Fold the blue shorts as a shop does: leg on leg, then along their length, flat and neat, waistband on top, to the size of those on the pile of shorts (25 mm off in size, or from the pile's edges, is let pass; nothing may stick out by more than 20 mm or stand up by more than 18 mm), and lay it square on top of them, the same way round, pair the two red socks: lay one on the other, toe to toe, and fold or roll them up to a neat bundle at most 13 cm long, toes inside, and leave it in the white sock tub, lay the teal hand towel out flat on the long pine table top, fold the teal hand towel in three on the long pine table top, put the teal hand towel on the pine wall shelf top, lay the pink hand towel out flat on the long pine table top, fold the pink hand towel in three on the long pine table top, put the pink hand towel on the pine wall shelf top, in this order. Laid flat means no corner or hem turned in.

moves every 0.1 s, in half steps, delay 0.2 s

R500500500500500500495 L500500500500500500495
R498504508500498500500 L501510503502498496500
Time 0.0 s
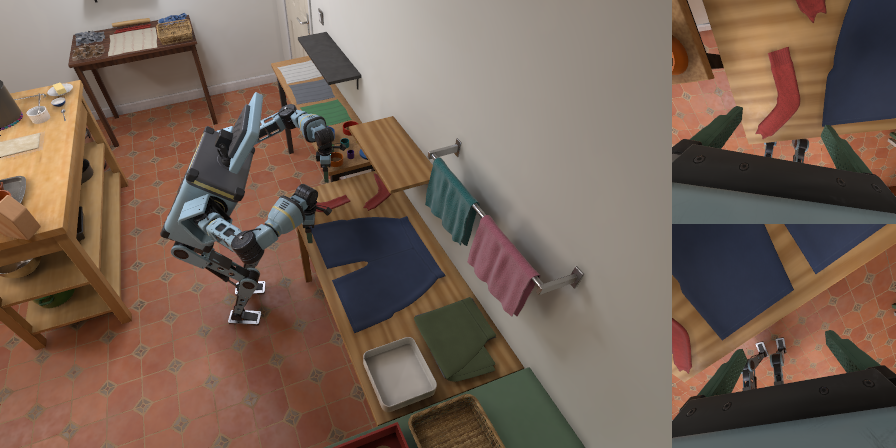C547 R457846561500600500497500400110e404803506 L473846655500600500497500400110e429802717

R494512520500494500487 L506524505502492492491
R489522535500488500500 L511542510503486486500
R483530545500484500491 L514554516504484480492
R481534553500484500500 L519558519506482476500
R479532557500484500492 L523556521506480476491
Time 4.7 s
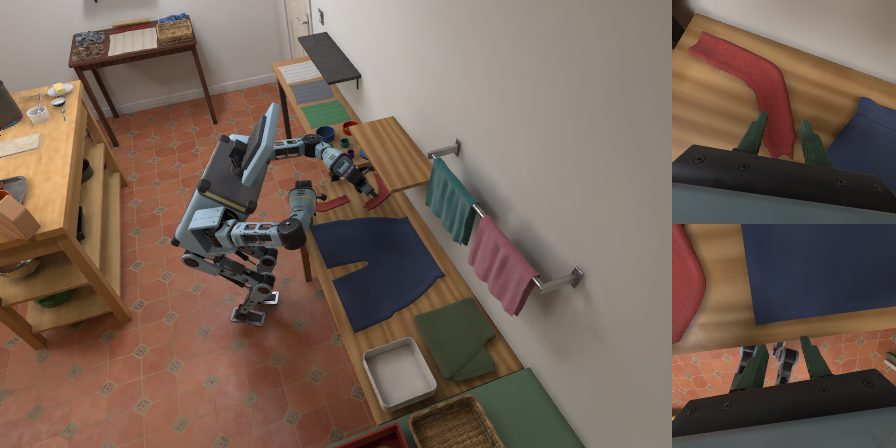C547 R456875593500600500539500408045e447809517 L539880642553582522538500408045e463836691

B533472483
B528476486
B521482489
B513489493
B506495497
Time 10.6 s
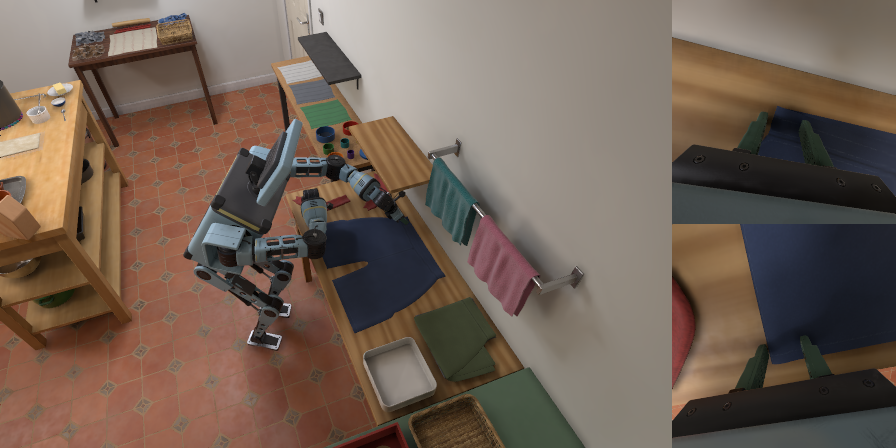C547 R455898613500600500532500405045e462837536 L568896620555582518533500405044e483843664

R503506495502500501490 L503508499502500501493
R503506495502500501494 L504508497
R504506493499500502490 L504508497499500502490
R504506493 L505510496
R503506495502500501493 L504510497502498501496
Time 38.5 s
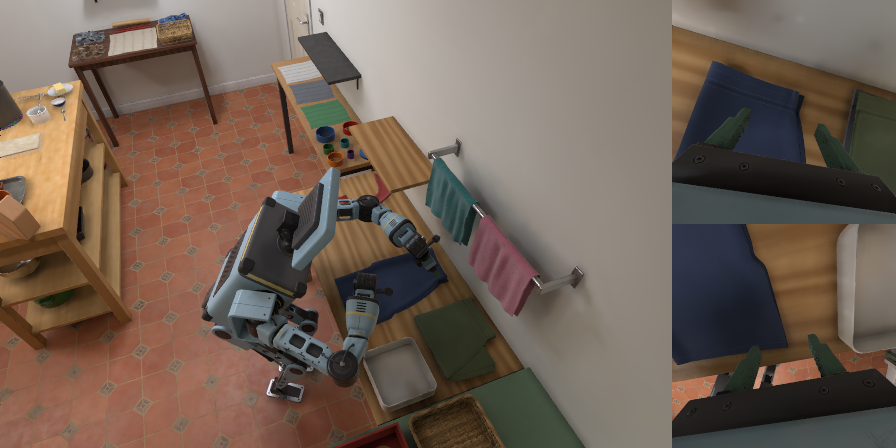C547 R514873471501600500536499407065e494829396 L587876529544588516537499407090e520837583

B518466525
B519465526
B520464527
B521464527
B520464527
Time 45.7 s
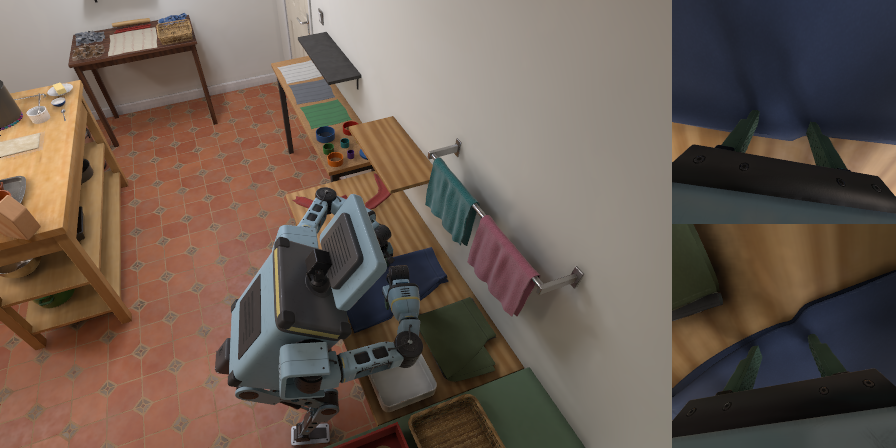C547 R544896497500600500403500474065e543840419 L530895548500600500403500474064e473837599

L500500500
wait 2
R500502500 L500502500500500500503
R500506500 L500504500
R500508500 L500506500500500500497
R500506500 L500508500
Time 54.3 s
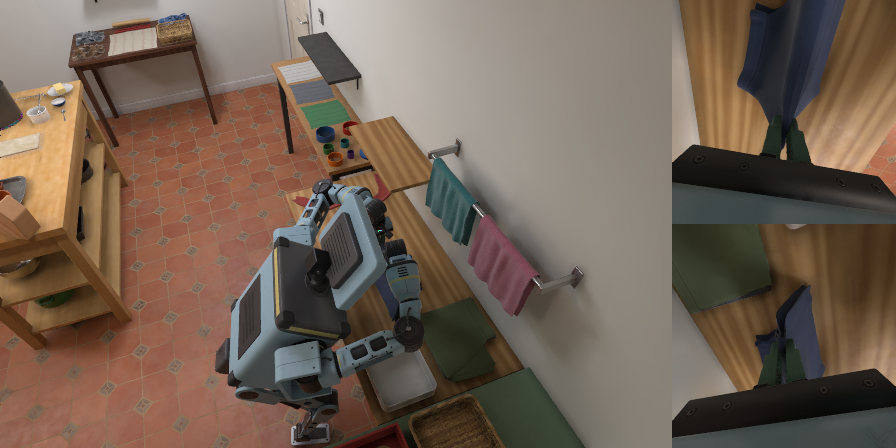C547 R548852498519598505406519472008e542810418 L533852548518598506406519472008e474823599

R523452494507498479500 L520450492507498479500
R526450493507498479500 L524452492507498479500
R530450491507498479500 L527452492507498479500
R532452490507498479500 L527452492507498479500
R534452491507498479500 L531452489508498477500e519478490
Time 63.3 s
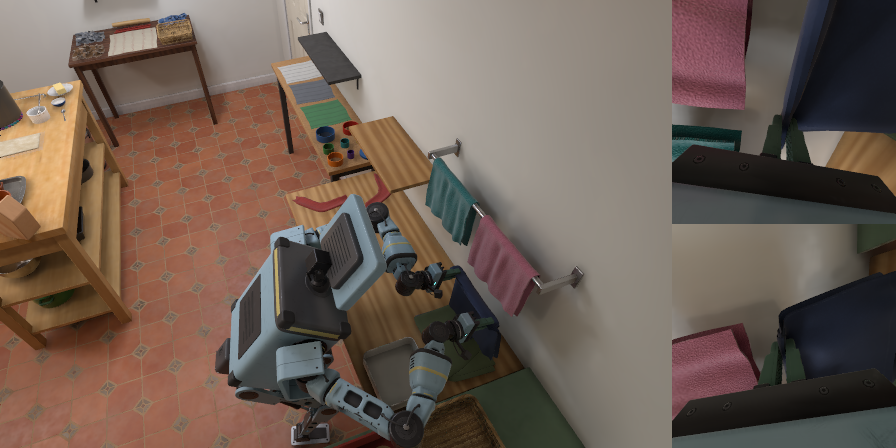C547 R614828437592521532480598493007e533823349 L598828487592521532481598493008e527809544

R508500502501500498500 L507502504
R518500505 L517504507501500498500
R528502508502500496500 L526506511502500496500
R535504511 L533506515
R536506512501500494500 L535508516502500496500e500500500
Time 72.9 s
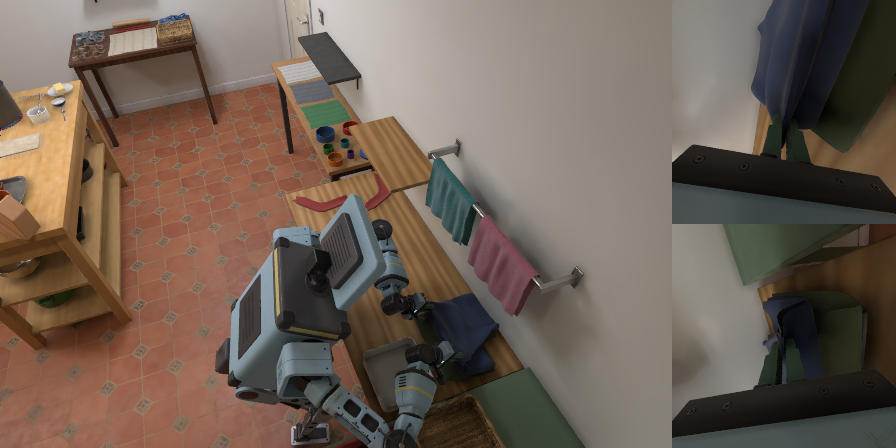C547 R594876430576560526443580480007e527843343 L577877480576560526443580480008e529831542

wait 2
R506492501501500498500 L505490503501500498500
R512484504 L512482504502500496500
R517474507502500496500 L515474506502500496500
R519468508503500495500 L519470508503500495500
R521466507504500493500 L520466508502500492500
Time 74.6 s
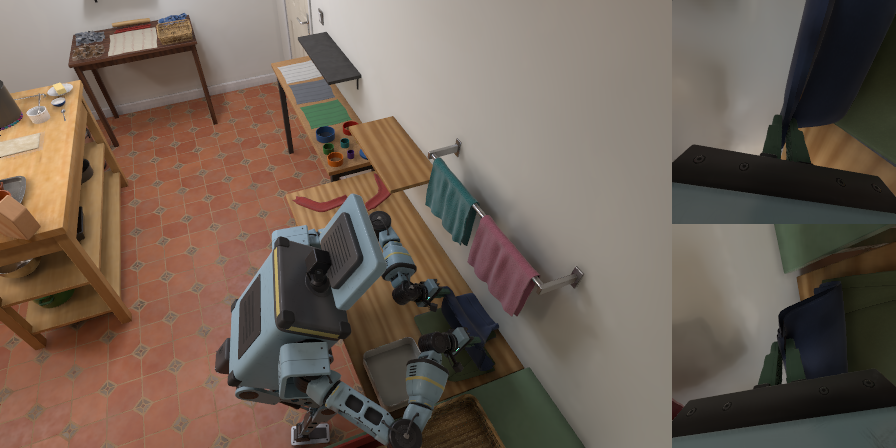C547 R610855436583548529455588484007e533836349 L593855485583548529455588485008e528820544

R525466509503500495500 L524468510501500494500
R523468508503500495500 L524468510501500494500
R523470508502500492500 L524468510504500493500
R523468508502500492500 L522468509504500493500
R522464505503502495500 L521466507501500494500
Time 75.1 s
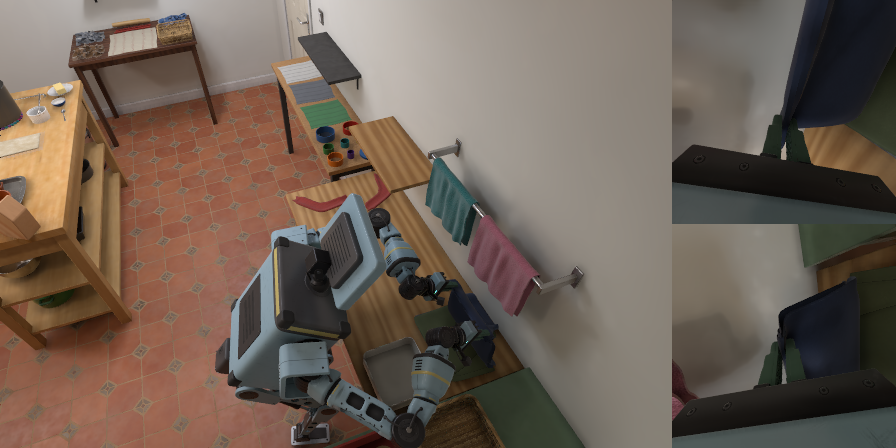C547 R617847438585542530460591486007e535834353 L600847488586542530460591487008e528817544

R520460506503502495500 L520460508501500494500
R517458507501500494500 L519458508504500493500e498476499
R518458505502500492500 L517456507504500493500e496474500
R518456505504500493500 L515456506501500494500e497478496
R517462507504500493500 L519462508501500494500
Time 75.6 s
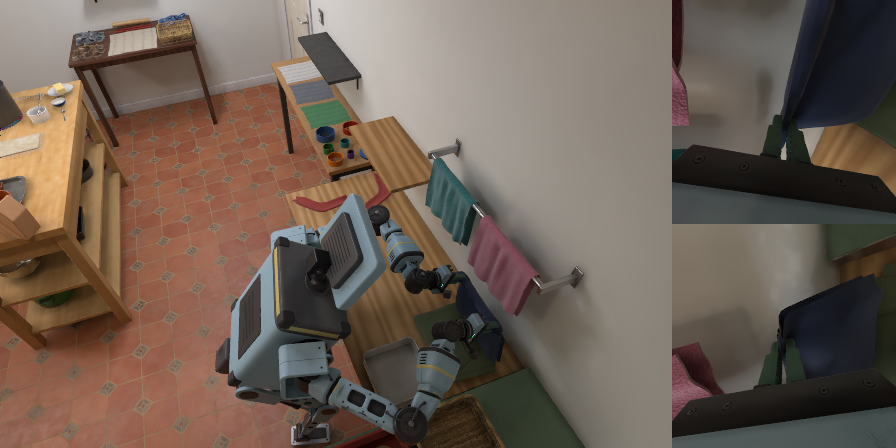C547 R622837440587538530464593488007e538831356 L605837489588538530464593488008e527812544

R520468506502500492500 L520470508504500493500
R526482507502500492500 L524482510504500493500
R529492509502500492500e509496518 L527492512502500492500
R527500509 L526498511502500492500
R521500507503502495500 L522500509
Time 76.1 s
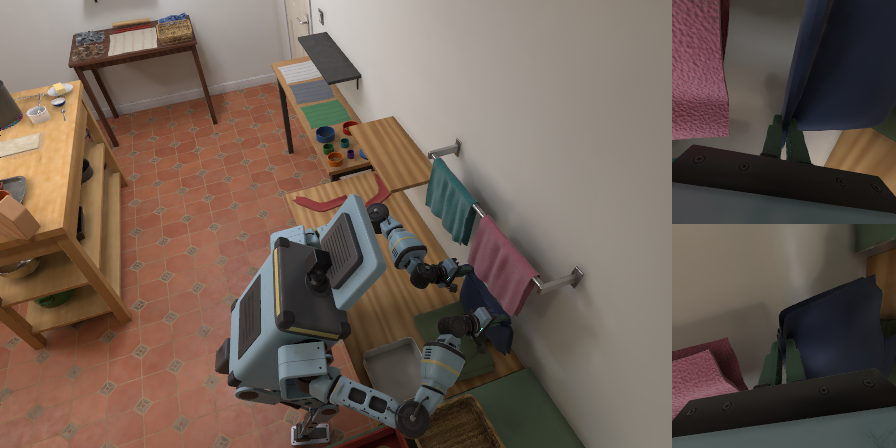C547 R629830442590532531470595489007e540829360 L612830492590532531470595490008e527810544

R512500502 L512500504502500496500
R504500500501500498500 L504500502
hold
hold
hold
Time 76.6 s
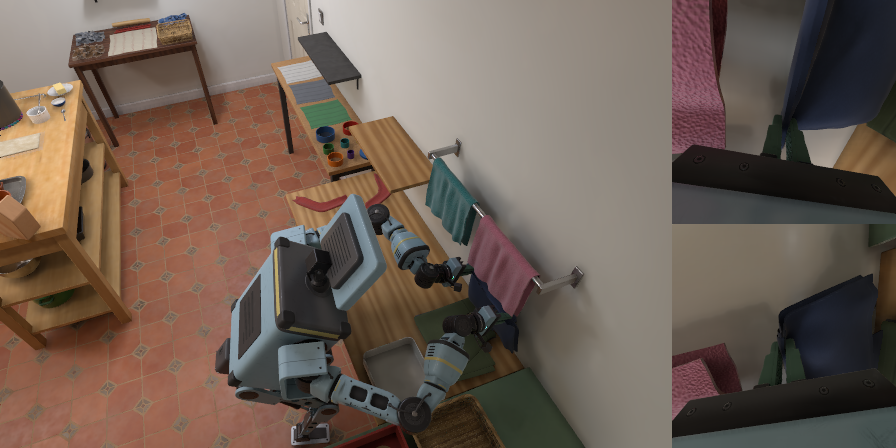C547 R631830443590530531472595490007e541829362 L614830492590530531472595491008e527811543

hold
hold
hold
hold
hold
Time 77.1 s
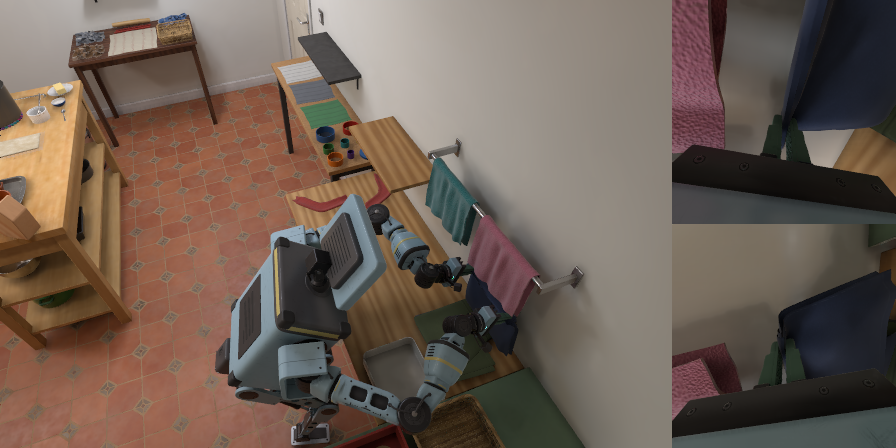C547 R631831443590530531472595490007e540829362 L614830492590530531472595491008e527811543

hold
hold
hold
hold
hold
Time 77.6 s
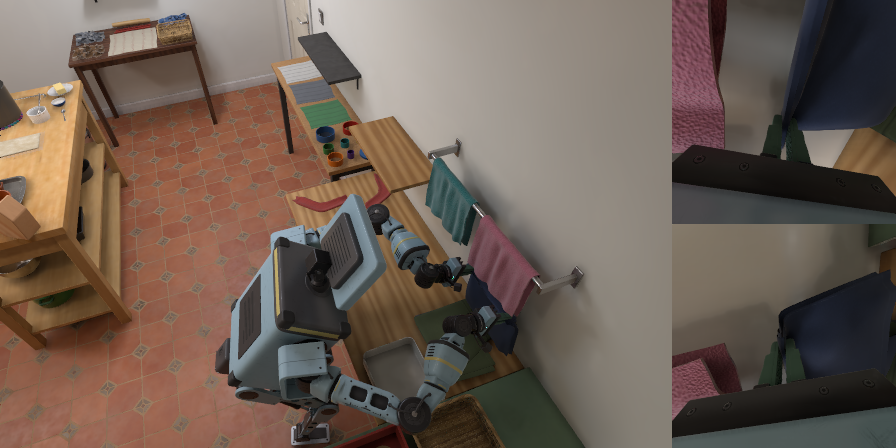C547 R631831443590530531472595490007e540829362 L614831492590530531472595491008e527811543

hold
hold
hold
hold
hold
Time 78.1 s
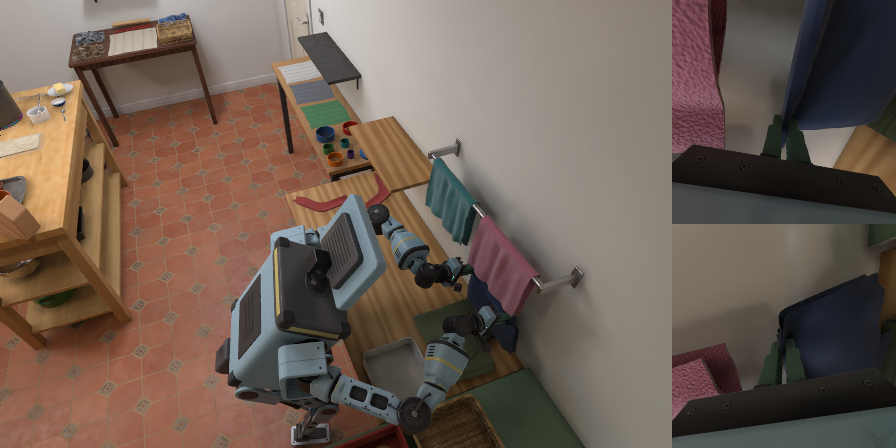C547 R631831443590530531472595490007e540829362 L614831492590530531472595491008e527811543

hold
hold
hold
hold
hold
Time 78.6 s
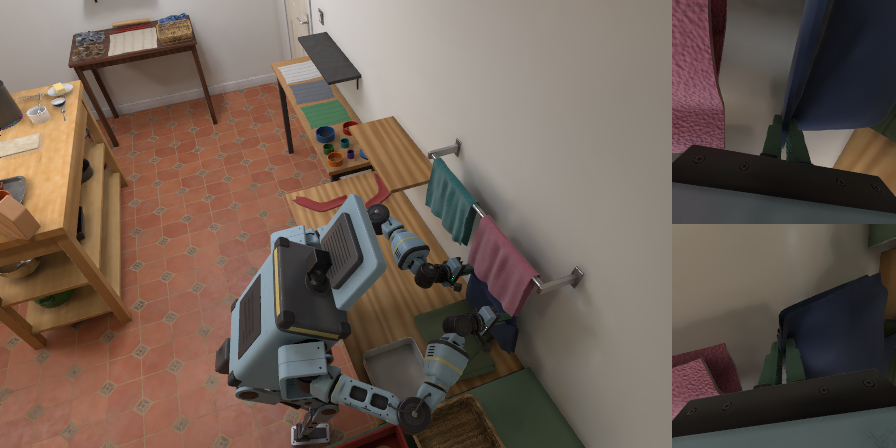C547 R631831443590530531472595490007e540829362 L614831492590530531472595491008e527811543

hold
hold
hold
hold
hold
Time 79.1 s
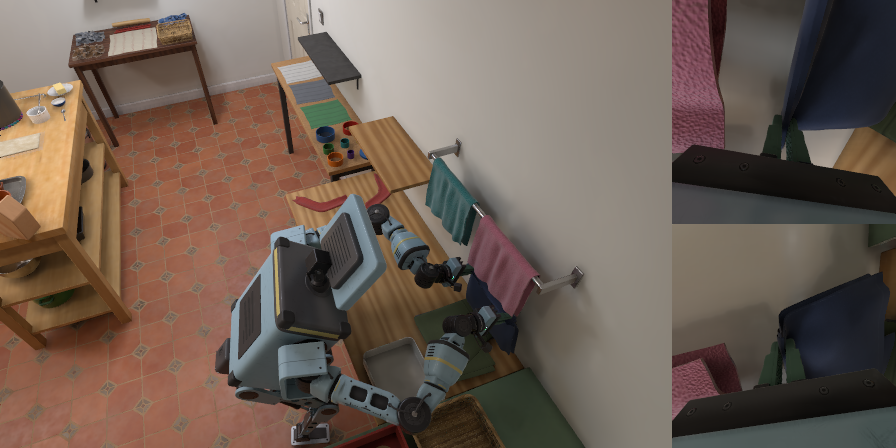C547 R631831443590530531472595490007e540829362 L614831492590530531472595491008e527811543

hold
hold
hold
hold
hold
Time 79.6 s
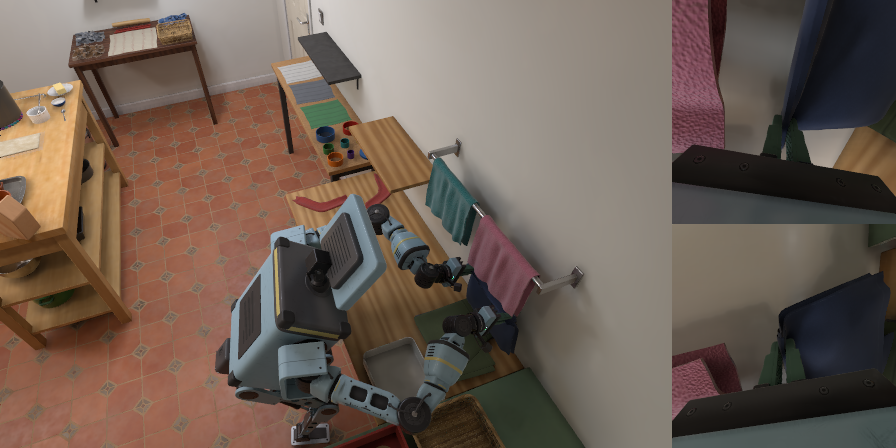C547 R631831443590530531472595490007e540829362 L614831492590530531472595491008e527811543

hold
hold
hold
hold
hold
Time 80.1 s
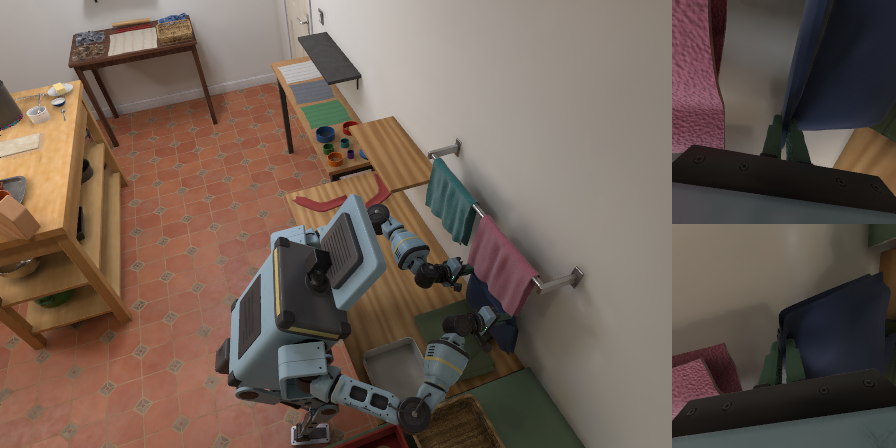C547 R631831443590530531472595490007e540829362 L614831492590530531472595491008e527811543

hold
hold
hold
R501500498
R503506499 L501504503
R504512500 L503512504
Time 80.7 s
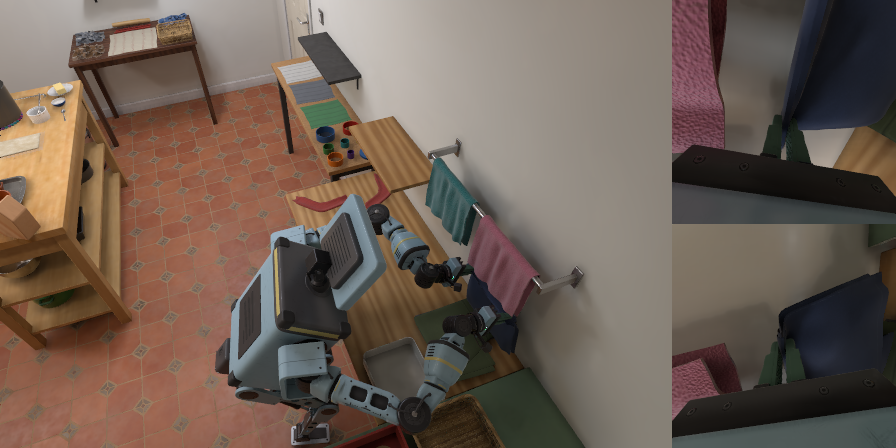C547 R631831443590530531472595490007e540829362 L614831492590530531472595491008e527811543

R506518501 L503518504
R504520500 L504520502
R503516499499502497500 L502518501
R499512497 L499514502
R493508496500500500500 L493508501500498500500
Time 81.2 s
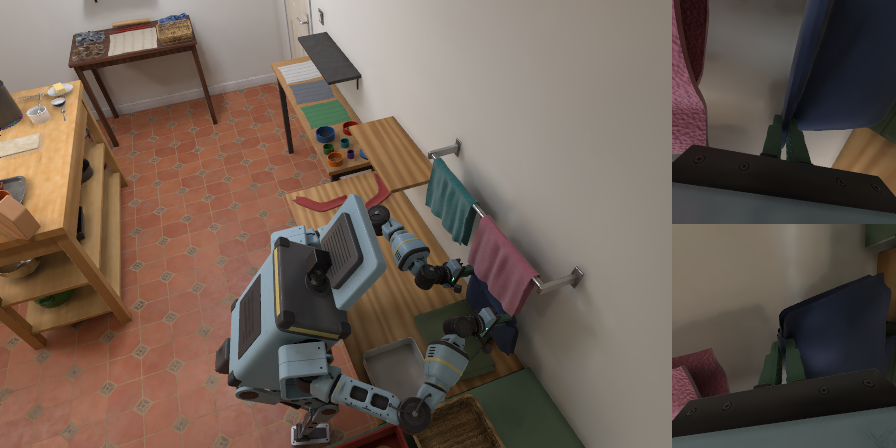C547 R632835443590530531472596490007e541832362 L615835493590530531472595491008e528813543

R488506493499500502500 L486506497499498502500
R482504491499502502500 L480504492
R476504490499502502500 L477504492499500502500
R476502490499500502500 L476504494499500502500
R478502491499500502500 L477502492499500502500e499492502
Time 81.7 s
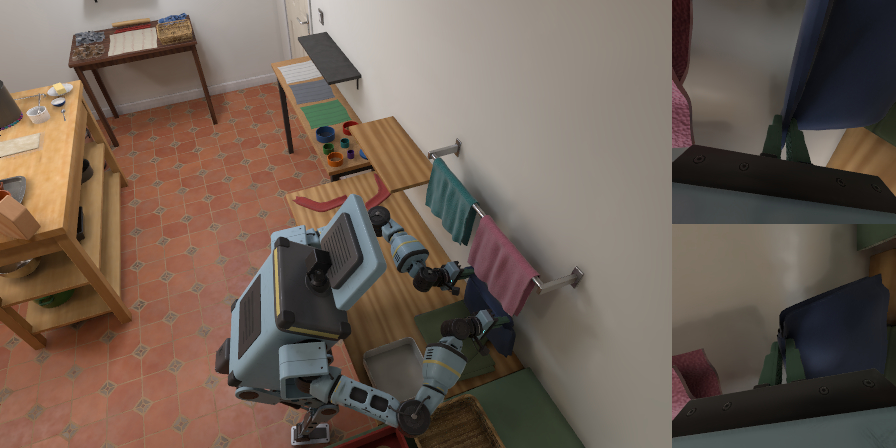C547 R628837442590531531471595490007e539832360 L611836491590531531470595490008e528814544

R480502492499500502500 L479502493499500502500
R481500492499500502500 L480502494499498502500
R482502491499500502500 L480504494499498502500
R481502490499502502500 L481502492499500502500
R480502492499502502500 L480502494499500502500
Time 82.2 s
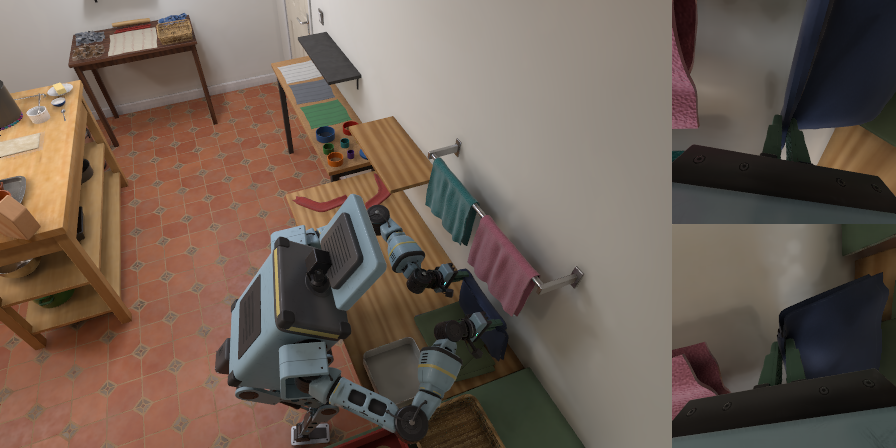C547 R623837440589534531468594489007e537832356 L605837490589534531468594489008e527813544

R481500492499500502500 L480502494499500502500
R485500494 L482502495
R489500494 L488500496
R493500496 L494500499
hold
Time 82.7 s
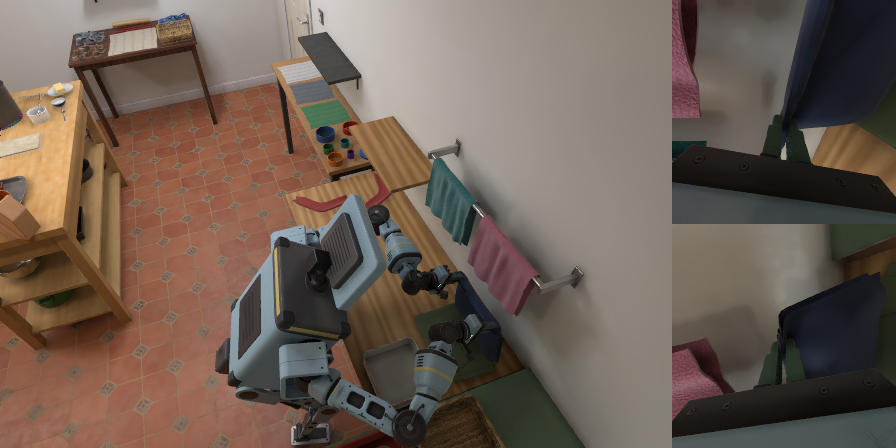C547 R618838438588535531467594488007e536832353 L601838488588535530467594488008e527813544

L500500500500500500500
hold
hold
hold
hold
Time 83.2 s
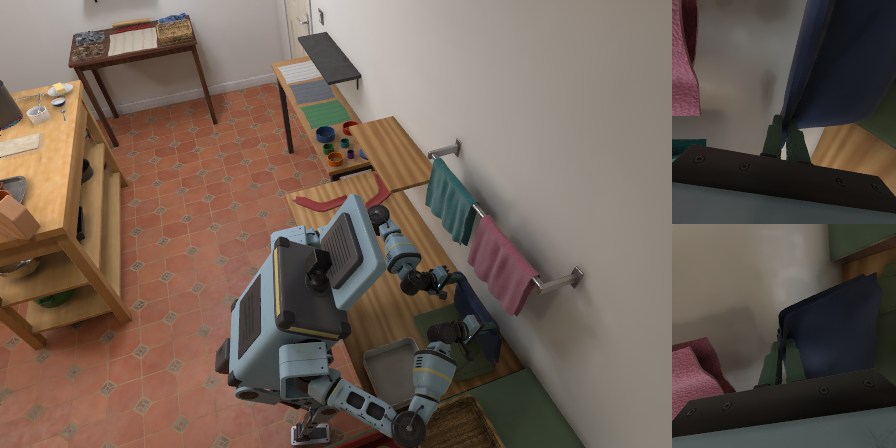C547 R618838438588535531467594488007e536832353 L601838488588536530466593488008e527813544

hold
hold
hold
hold
hold
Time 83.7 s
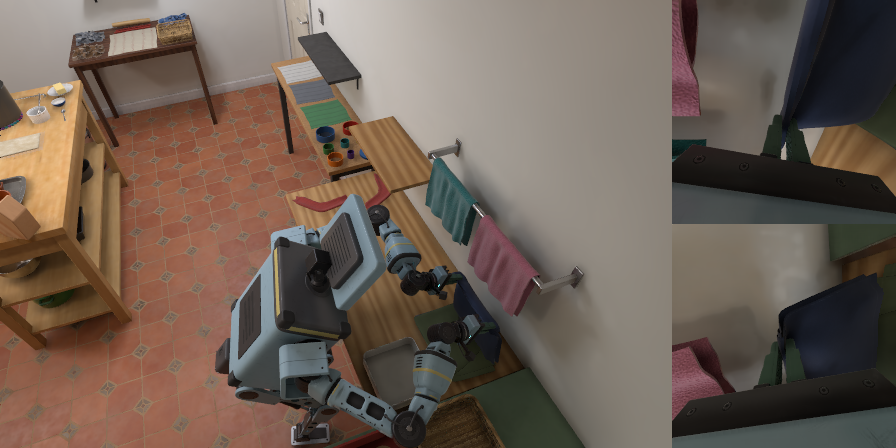C547 R618838438588535531467594488007e536832353 L601838488588536530466593488008e527813544

hold
R501506498 L499504502
R503512499499502502500 L499512502502500501500
R504518500 L504520502501500503500
R506522501499500502500 L507522504
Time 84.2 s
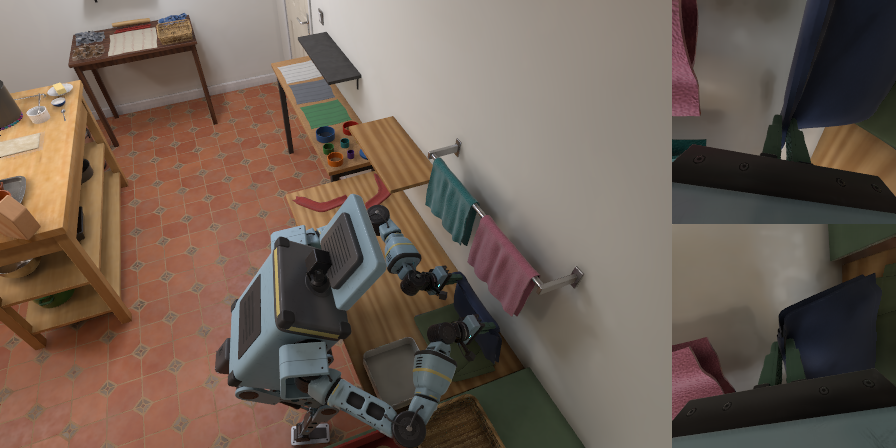C547 R618839438588536530466593488007e536833353 L601839488588536530466593488008e527814544

R508522502e500502500 L507522504499498502500
R508518502 L509518505
R512514504 L512516507
R515514506 L516514508500500500500e501502498
R516510504500502500500 L516510508
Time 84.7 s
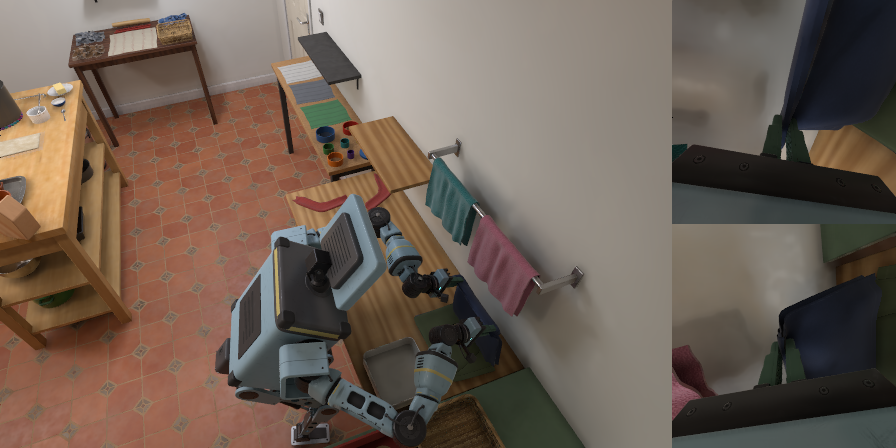C547 R620844439588537530465593488007e536834354 L603844488587537531465593488008e528817544

R514506503 L512506507
R508504502500500500500
hold
hold
hold
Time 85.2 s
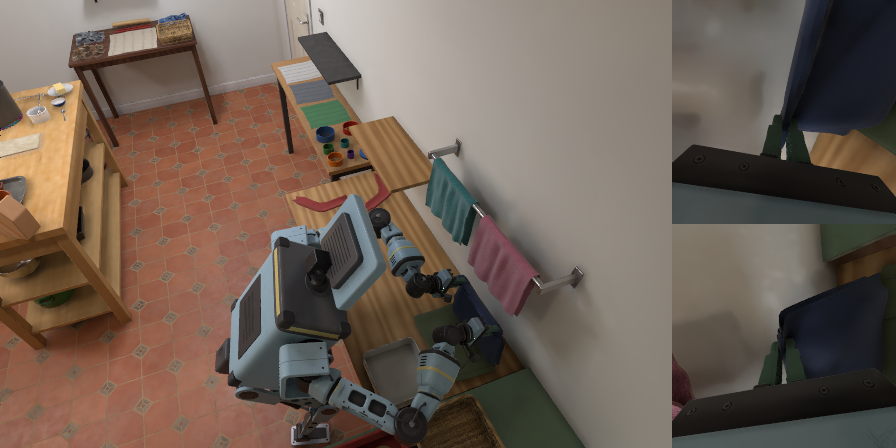C547 R623846440588538530464593488007e537835356 L606846490587538531464593488008e528817544

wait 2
R503504499 L504506502500500500500
R503510499499500502500 L504514502499500502500
R500516500498500504500 L501518503
R496516498498500504500 L497516501498500504500
R488514496498500504500 L488512498
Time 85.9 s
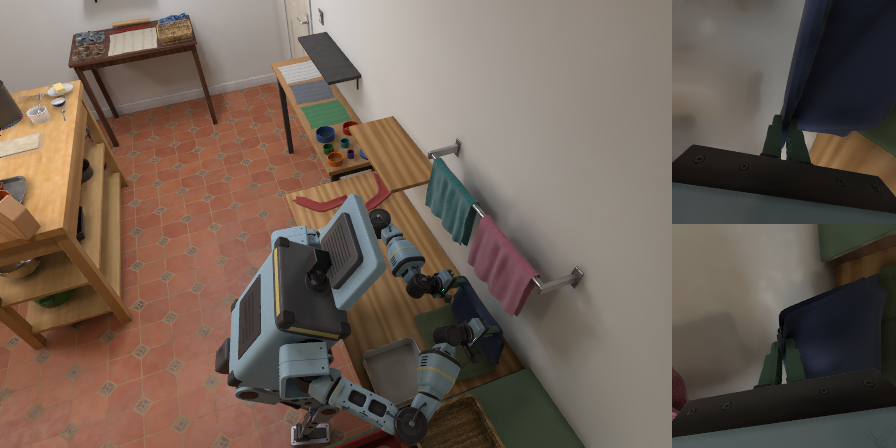C547 R623848440587539530463592487007e537835356 L606849490587539530463592487008e528819544

R481512492498500504500 L480510494500500504500
R473512491500500504500 L475510491500500504500
R472512490500500504500 L472510490498500504500
R474512489498502504500 L472512492498498504500
R478512491498502504500 L477514492498498504500
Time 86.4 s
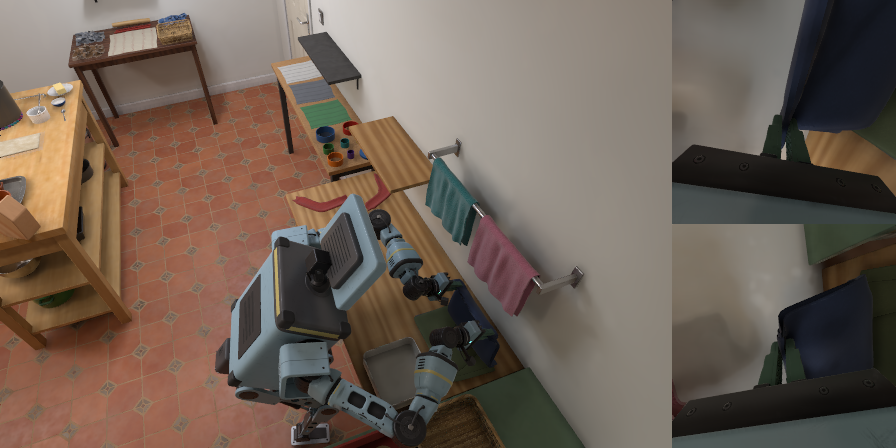C547 R617852438585543530459590486007e536836353 L600852488586543529460590486008e528820544

R480514492498500504500 L480514494498500504500
R481516492498500504500 L480514494500500504500e500498500
R481518492498500504500 L482514495500500504500
R481518492498500504500 L483516493
R483518493498500504500 L483518493498500504500
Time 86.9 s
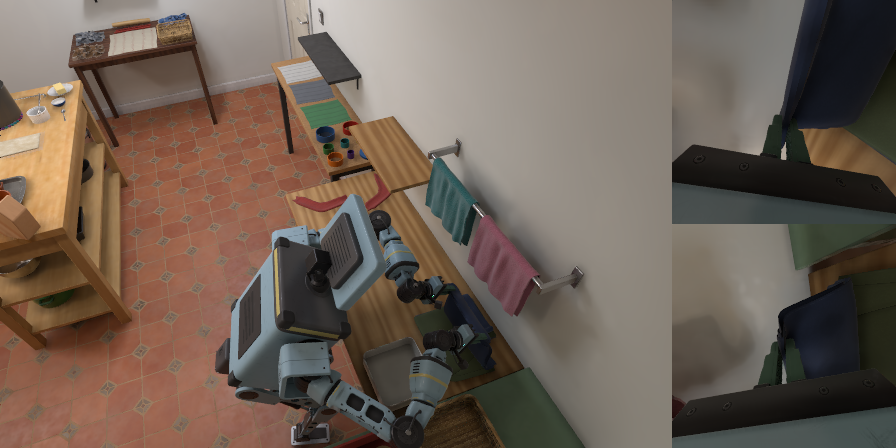C547 R612855436584546529457589485007e534837350 L595856486584546529456589485008e528821544

R483520493500500504500 L482520495
R483520493500500504500 L482520495498500504500
R485520494498500504500 L485520494
R488518496 L488516496498498504500
R491514495499500502500 L490514497
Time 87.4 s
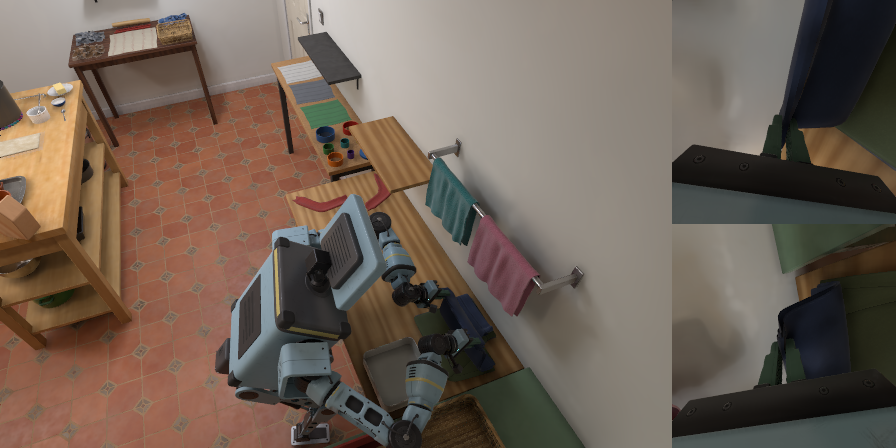C547 R607861435582549529454587484007e532839348 L590861484583549528454587484008e528824544

hold
R498502499
hold
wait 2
R496504498499500502500 L495506497501500503500
R491512495498500504500e498492495 L488512496
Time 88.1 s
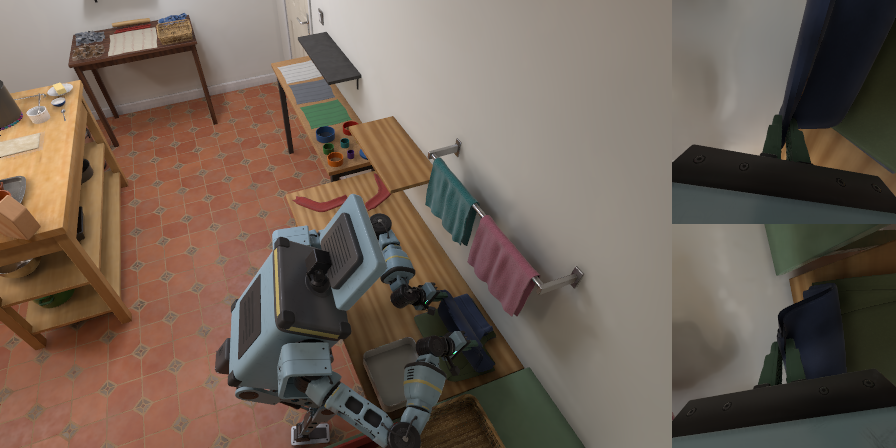C547 R606863434582549529453587484007e531840347 L589863484582550528453587483008e529825544

R486518493498502504500e497496494 L483518493498500504500
R481520492497502505500 L481520492497500505500
R480524492499500506500 L480522492499500506500
R481524490499500506500 L481522490499500506500
R481522490497500505500 L481524490497500505500
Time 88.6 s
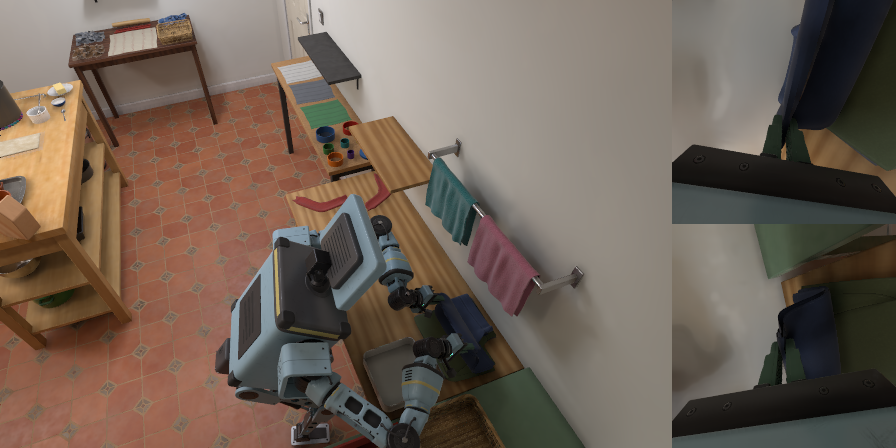C547 R602868432580553527449585483007e530840346 L585868482580554528449584483008e529827543

R480522492497500505500 L478524491497500505500e501504498
R477522492497500505500 L477522492499500506500e501502498
R478522491499500506500 L480520492499500506500
R480524492499500506500 L478522491497500505500
R479524493496500507500 L477524492497500505500
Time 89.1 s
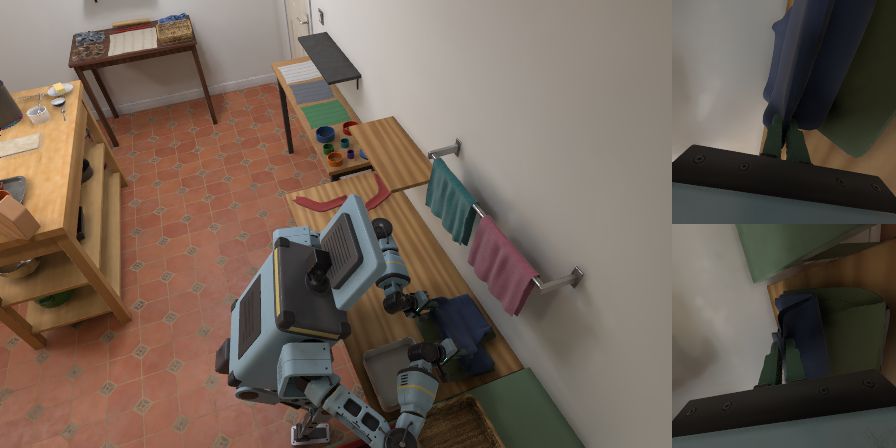C547 R596873430578557527446582481007e527842343 L579873480577558527445582482008e529830541

R477522492496500507500 L477524492498500508500
R477522492498500508500 L479522493498500508500
R478522491498500508500 L478520491498500508500
R478522491496500507500 L477522492498500508500
R477522492496500507500 L477522492496500507500
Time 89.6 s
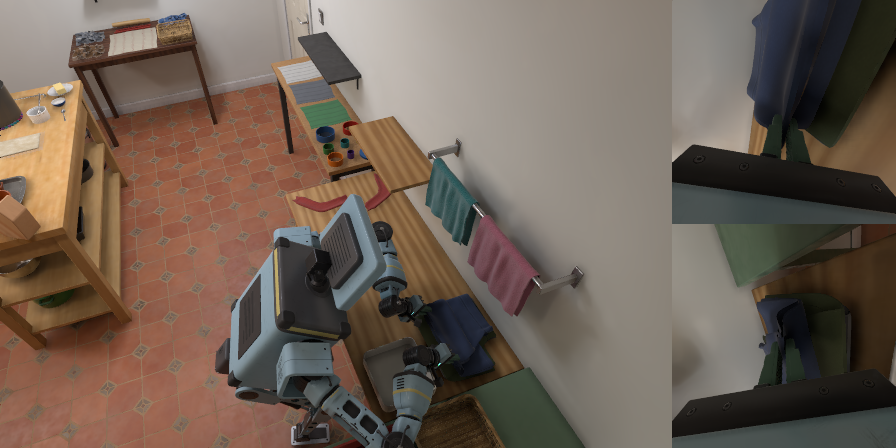C547 R590879428574563525441578480007e525843341 L573879478573563526440578480008e529834540

R479522493498500508500 L479520493497500505500
R481518492499500506500 L481518492497500505500
R485512494498500504500 L485514494
R493506496
L497502501501500503500
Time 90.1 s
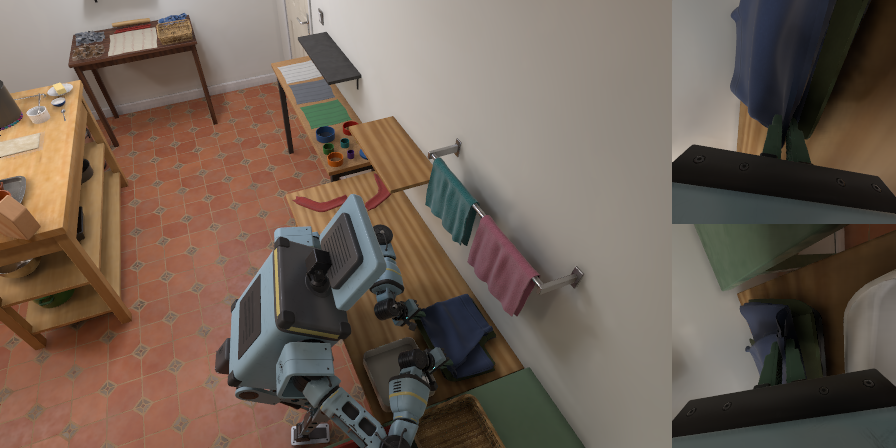C547 R585884426570567524437575478007e523844339 L568884476570567524437574478008e529837539

hold
R500502500
R500500500
R498494499499500502500 L500496500
R496486498498500504500 L500492500499500502500
R493482496499502506500 L499490497
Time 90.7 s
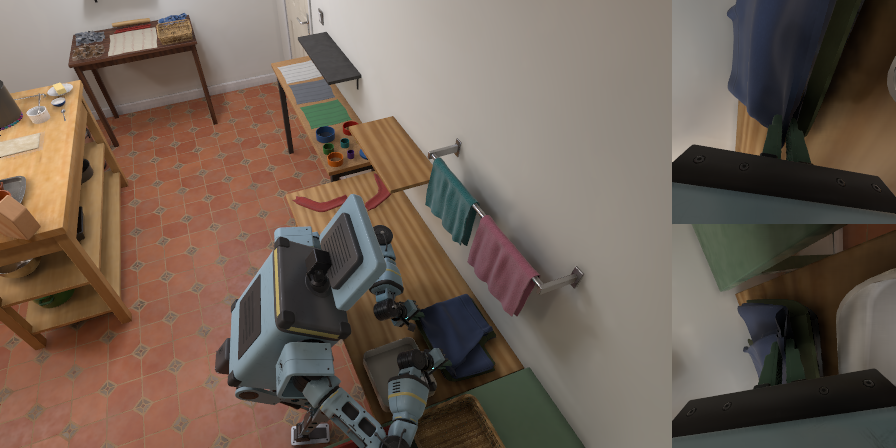C547 R584884426570567524437574478007e523844339 L567884476570567524436574479007e529837539

R490480497499502506500 L499488497498500504500
R490484497497500505500 L498490499498498504500
R493490496497500505500 L498494499
R493496496499500506500e501486498 L496498498498500504500
R491502495499500506500 L496502498
